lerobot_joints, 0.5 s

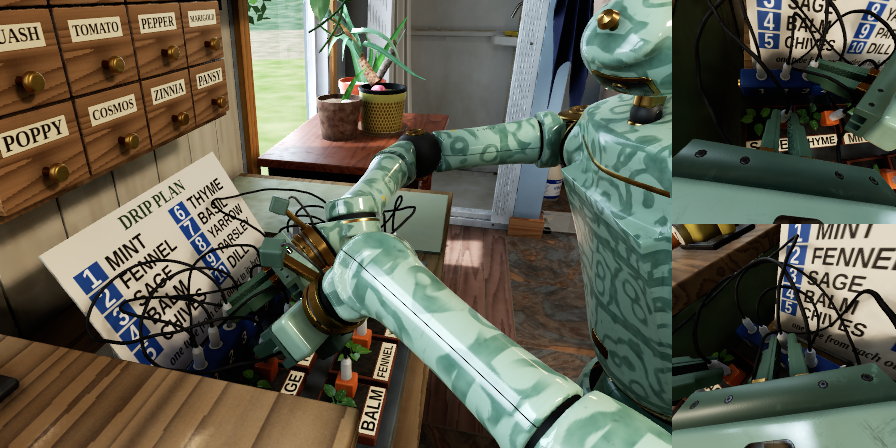R joints 108 2 -91 74 -164 54 51, 749 135 67, 76 45 -46, 51 -86 -1, 12. L joints 102 56 -73 109 -133 70 10, 686 212 69, 61 -31 -73, -45 -89 1, 11. Torso joints 87. Base. Camera 573 669 463, 6 -90 -44, -100 -6 -1
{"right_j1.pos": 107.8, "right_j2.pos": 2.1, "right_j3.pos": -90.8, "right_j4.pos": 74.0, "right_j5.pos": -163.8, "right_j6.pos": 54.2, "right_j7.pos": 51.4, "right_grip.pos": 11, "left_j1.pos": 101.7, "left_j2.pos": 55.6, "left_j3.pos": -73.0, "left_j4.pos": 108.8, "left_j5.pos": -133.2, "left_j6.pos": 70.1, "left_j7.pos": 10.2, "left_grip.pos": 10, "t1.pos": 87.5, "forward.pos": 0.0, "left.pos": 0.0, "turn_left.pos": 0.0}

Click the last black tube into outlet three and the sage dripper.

{"right_j1.pos": 107.8, "right_j2.pos": 1.5, "right_j3.pos": -93.7, "right_j4.pos": 72.6, "right_j5.pos": -163.7, "right_j6.pos": 51.9, "right_j7.pos": 54.7, "right_grip.pos": 0, "left_j1.pos": 99.8, "left_j2.pos": 55.3, "left_j3.pos": -73.5, "left_j4.pos": 108.2, "left_j5.pos": -134.1, "left_j6.pos": 68.3, "left_j7.pos": 10.8, "left_grip.pos": 0, "t1.pos": 86.6, "forward.pos": -0.1, "left.pos": 0.2, "turn_left.pos": 0.0}
